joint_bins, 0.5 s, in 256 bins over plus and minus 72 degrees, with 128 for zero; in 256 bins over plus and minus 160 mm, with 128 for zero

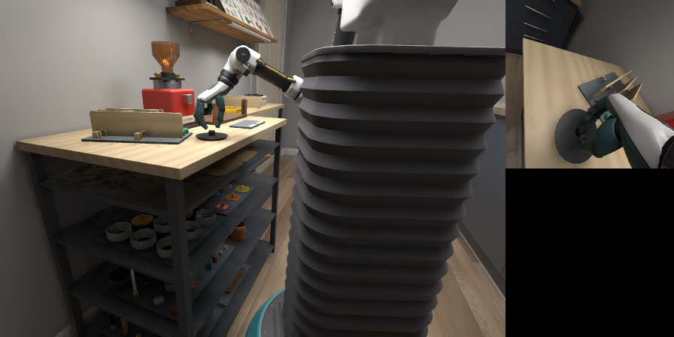R joints -2 11 119 24 -81 -17, 413 -228 887, 0 0 -100, 91 42 0, 27, tips 15 25 124, 23 67 126, 6 68 125, -10 40 66, -21 39 60. Torso joints 417. Base. Camera 256 624 1025, 2 -95 -32, -100 -3 2

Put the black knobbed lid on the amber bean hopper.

127 127 124 127 132 126 72 128 128 128 128 128 128 128 128 128 128 128 128 128 128 128 128 128 128 128
